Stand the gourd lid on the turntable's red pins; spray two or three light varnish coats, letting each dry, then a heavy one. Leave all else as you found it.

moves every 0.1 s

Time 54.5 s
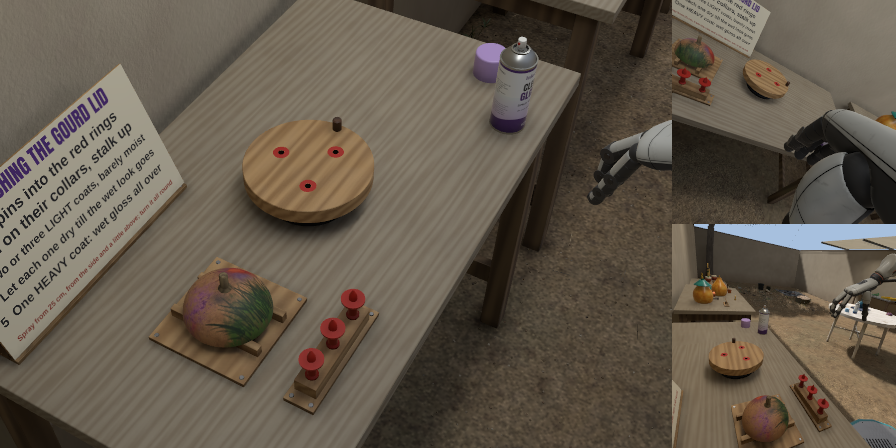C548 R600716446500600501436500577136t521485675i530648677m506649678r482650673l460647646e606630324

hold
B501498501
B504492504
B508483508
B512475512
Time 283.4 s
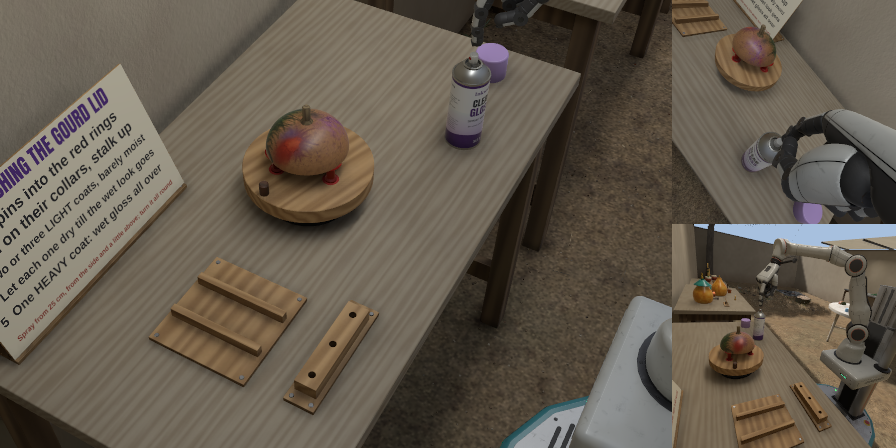C548 R579719559526597495405526517000t546611634i541656672m508557591r486553584l469553577e624658463

hold
hold
hold
hold
hold
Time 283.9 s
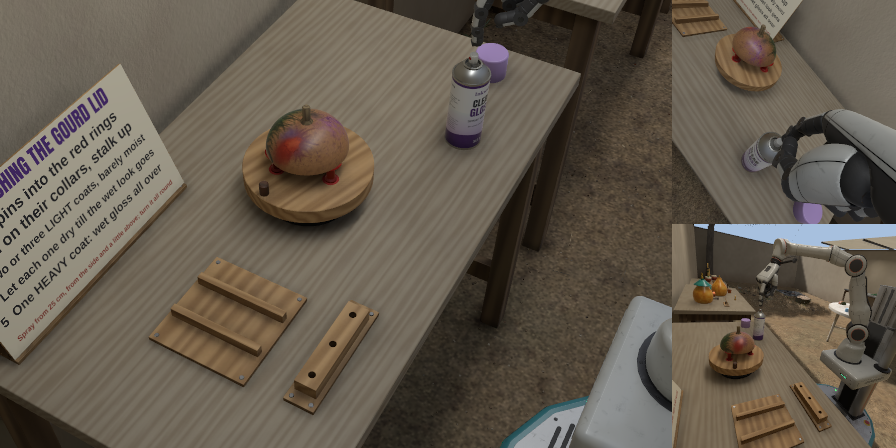C548 R579719559526597495405526517000t546611634i541656672m508557591r486553584l469553577e624658463

hold
hold
hold
hold
hold
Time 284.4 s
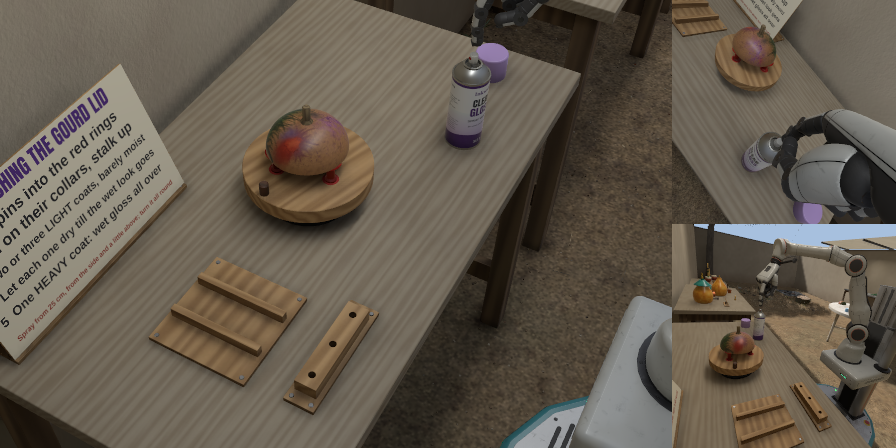C548 R579719559526597495405526517000t546611634i541656672m508557591r486553584l469553577e624658463

hold
hold
hold
hold
hold
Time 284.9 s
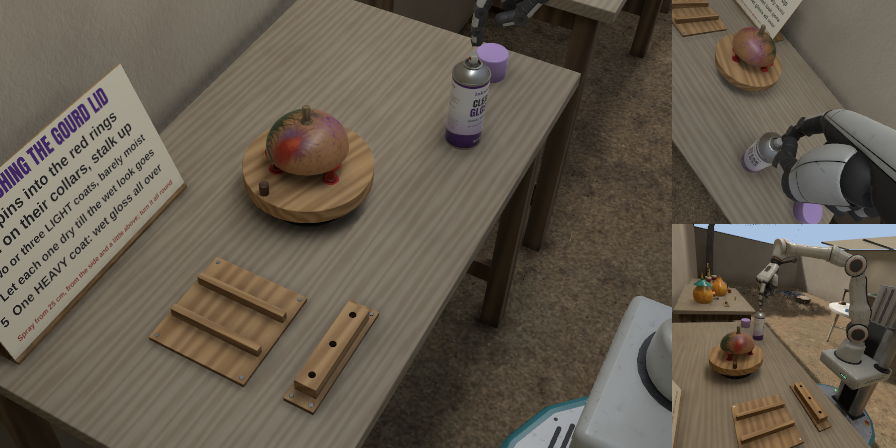C548 R579719559526597495405526517000t546611634i541656672m508557591r486553584l469553577e624658463

hold
hold
hold
hold
hold
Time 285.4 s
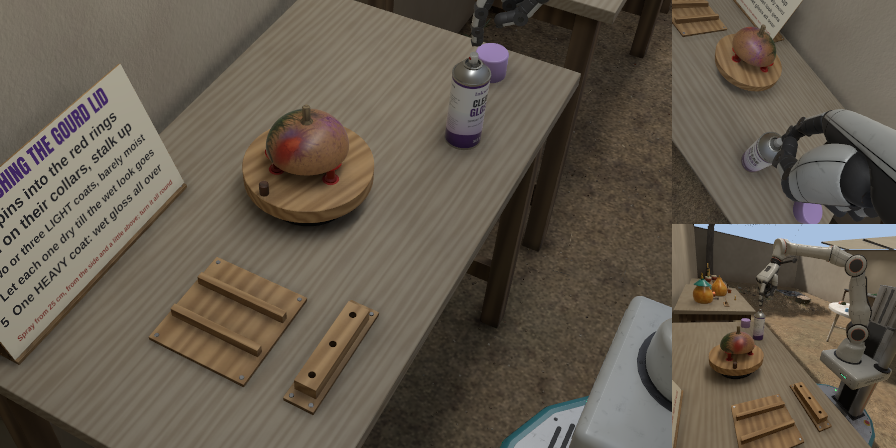C548 R579719559526597495405526517000t546611634i541656672m508557591r486553584l469553577e624658463

hold
hold
hold
hold
hold
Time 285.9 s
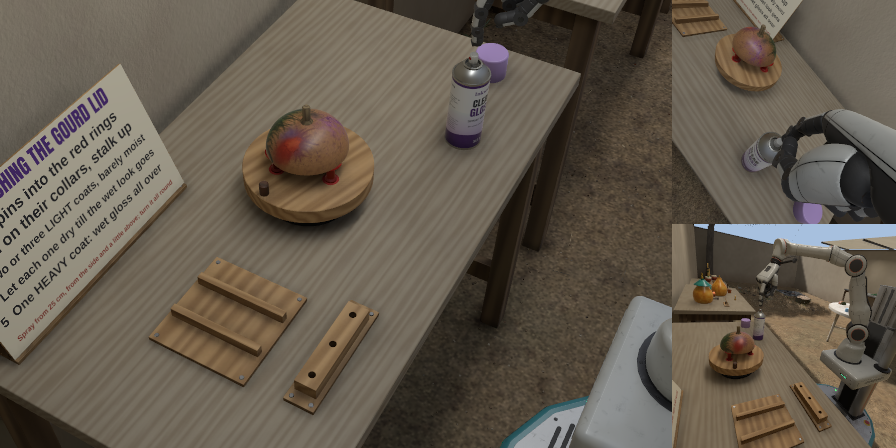C548 R579719559526597495405526517000t546611634i541656672m508557591r486553584l469553577e624658463

hold
hold
hold
hold
hold
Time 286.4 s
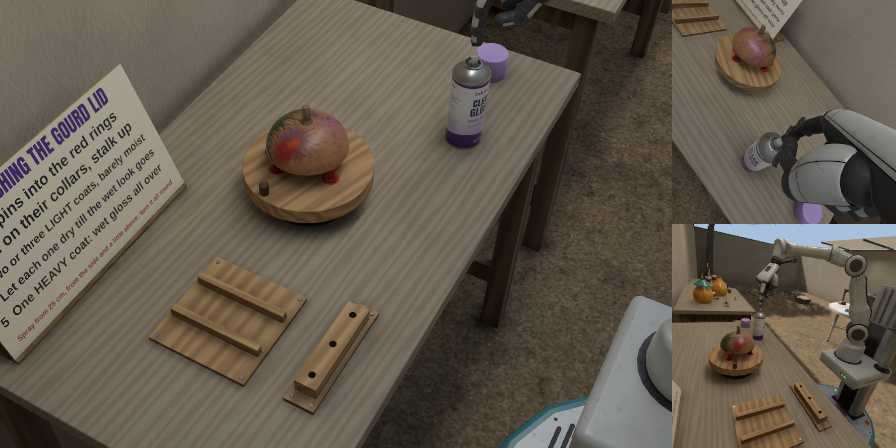C548 R579719559526597495405526517000t546611634i541656672m508557591r486553584l469553577e624658463

hold
hold
hold
hold
hold
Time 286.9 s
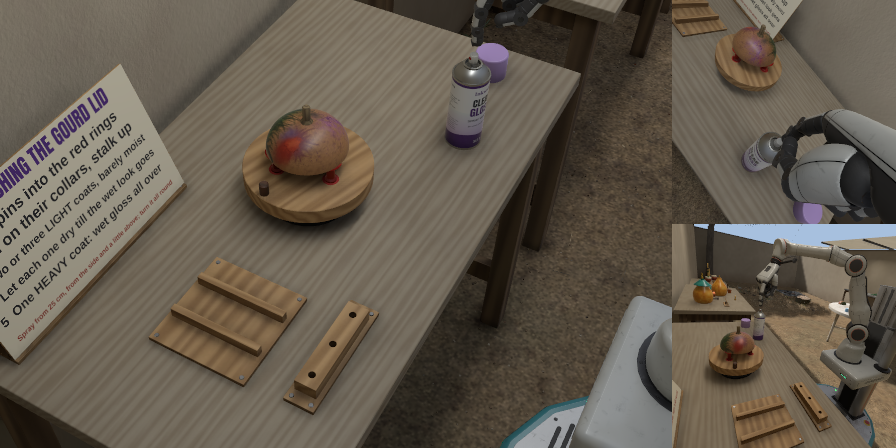C548 R579719559526597495405526517000t546611634i541656672m508557591r486553584l469553577e624658463

hold
hold
hold
hold
hold
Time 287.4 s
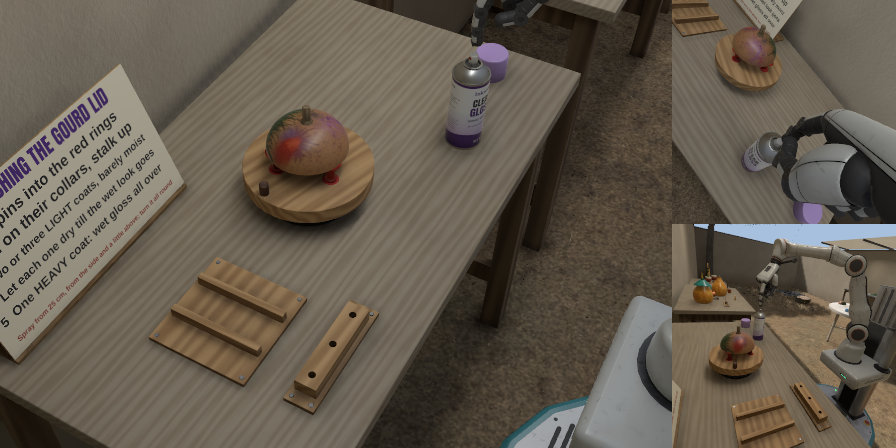C548 R579719559526597495405526517000t546611634i541656672m508557591r486553584l469553577e624658463

hold
hold
hold
hold
hold
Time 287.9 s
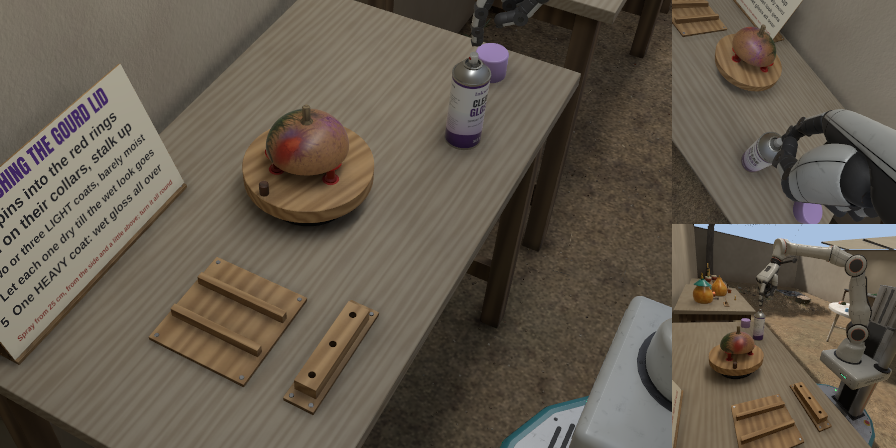C548 R579719559526597495405526517000t546611634i541656672m508557591r486553584l469553577e624658463

hold
hold
hold
hold
hold
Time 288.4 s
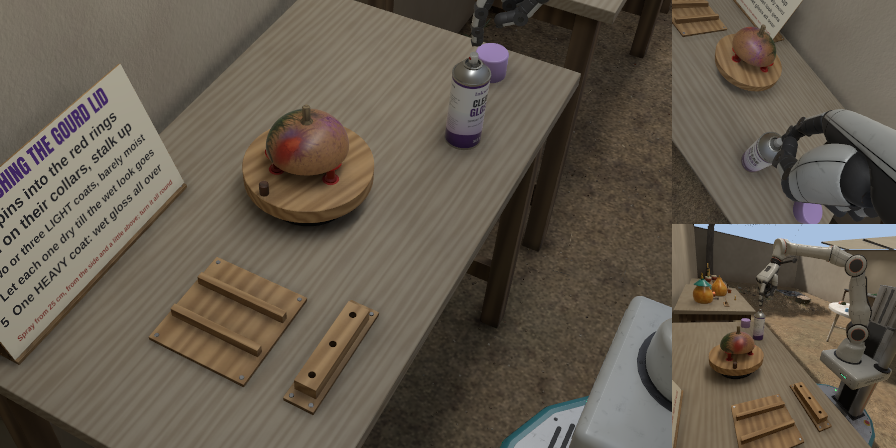C548 R579719559526597495405526517000t546611634i541656672m508557591r486553584l469553577e624658463

hold
hold
hold
hold
hold
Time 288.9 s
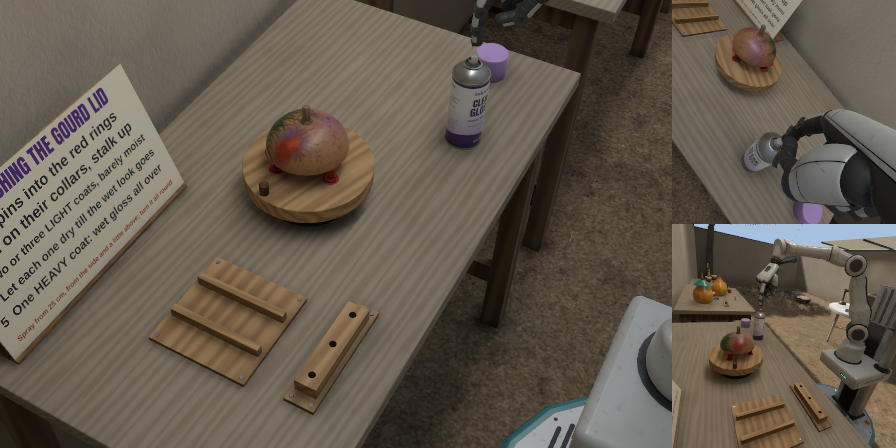C548 R579719559526597495405526517000t546611634i541656672m508557591r486553584l469553577e624658463

hold
hold
hold
hold
hold
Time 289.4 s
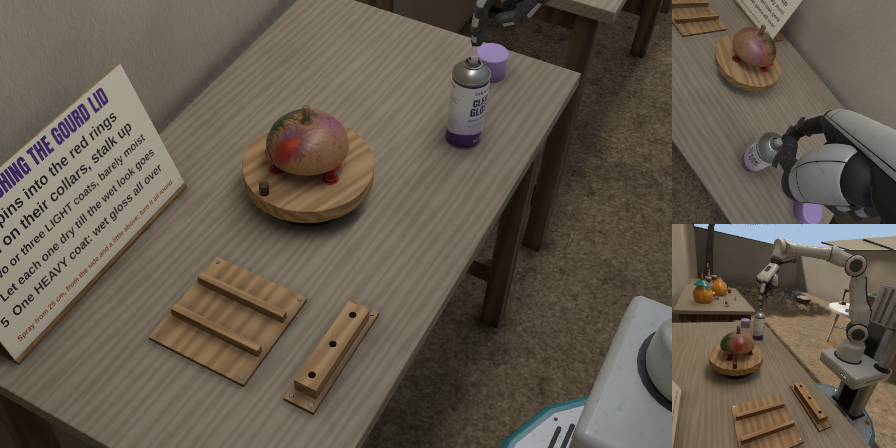C548 R579719559526597495405526517000t546611634i541656672m508557591r486553584l469553577e624658463

hold
hold
hold
hold
hold
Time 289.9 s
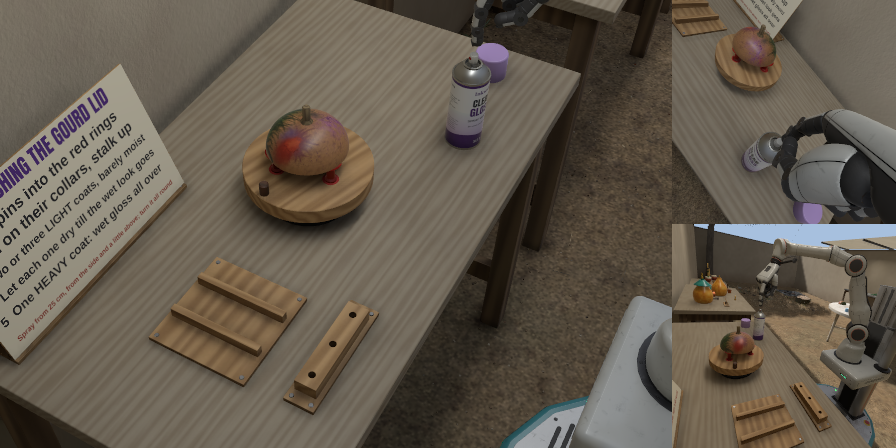C548 R579719559526597495405526517000t546611634i541656672m508557591r486553584l469553577e624658463

hold
hold
hold
hold
hold
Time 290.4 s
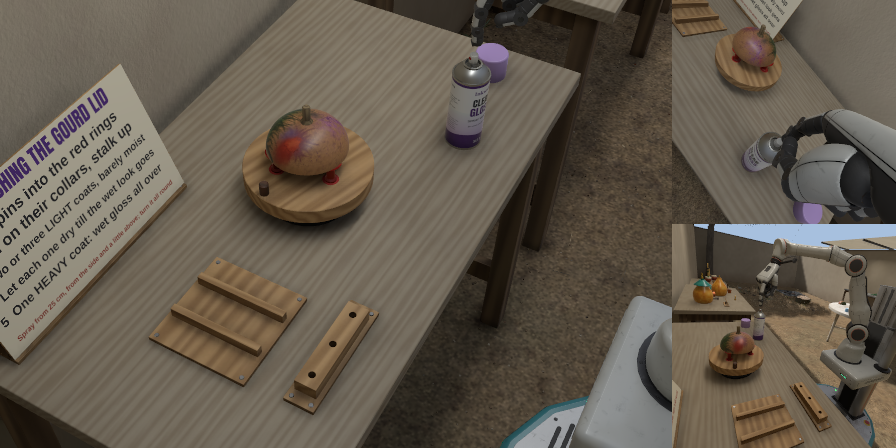C548 R579719559526597495405526517000t546611634i541656672m508557591r486553584l469553577e624658463

hold
hold
hold
hold
hold
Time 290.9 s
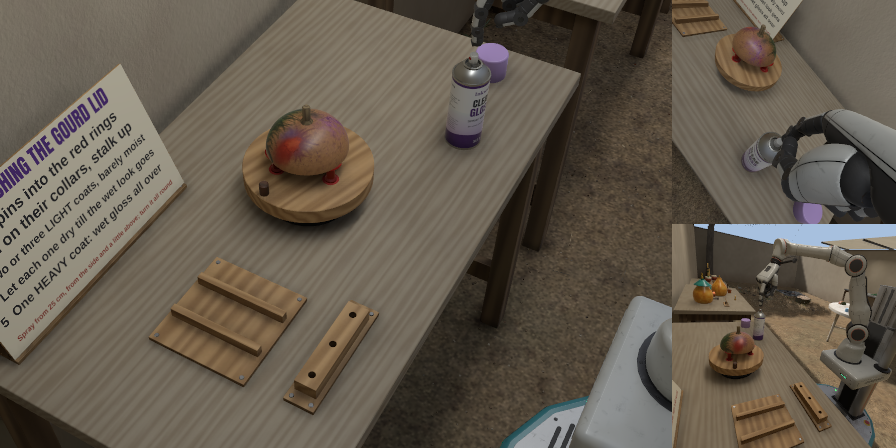C548 R579719559526597495405526517000t546611634i541656672m508557591r486553584l469553577e624658463

hold
hold
hold
hold
hold
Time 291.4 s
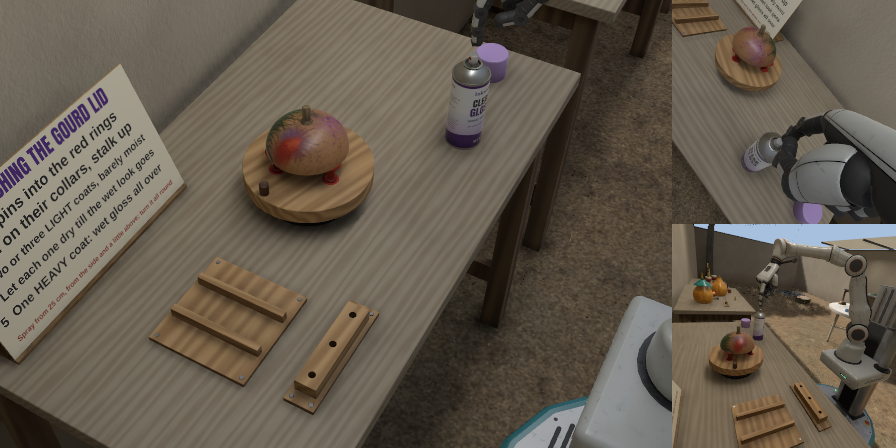C548 R579719559526597495405526517000t546611634i541656672m508557591r486553584l469553577e624658463

hold
hold
hold
hold
hold
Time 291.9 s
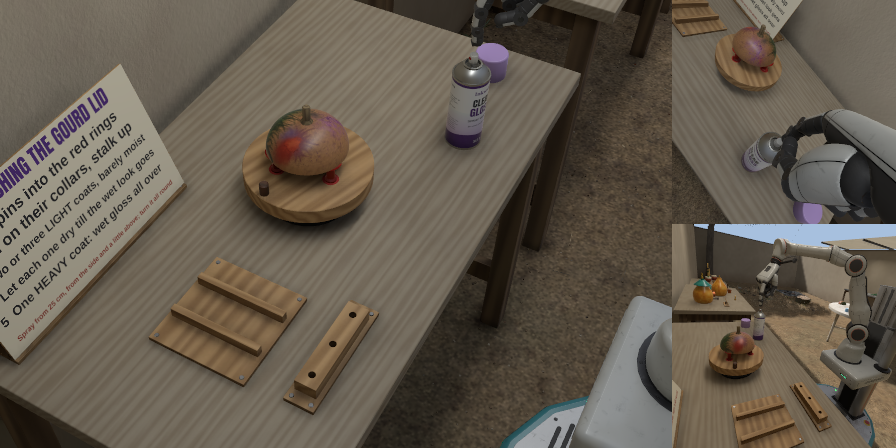C548 R579719559526597495405526517000t546611634i541656672m508557591r486553584l469553577e624658463

hold
hold
hold
hold
hold
